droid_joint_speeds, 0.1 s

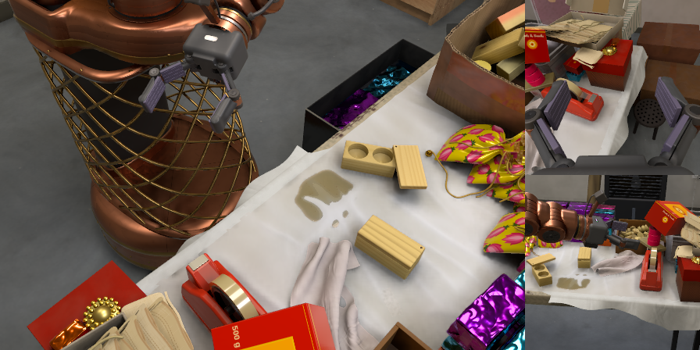R joints 16 8 -25 32 -68 11 -25, 503 -335 985, 23 -94 -26, -97 -22 -6, 93. Torso joints 497. Camera 864 -621 1413, -39 50 -77, 79 62 0

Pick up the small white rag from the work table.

[0.17, 0.01, 0.25, -0.10, -0.21, -0.05, -0.64, 0.06, 0.000]
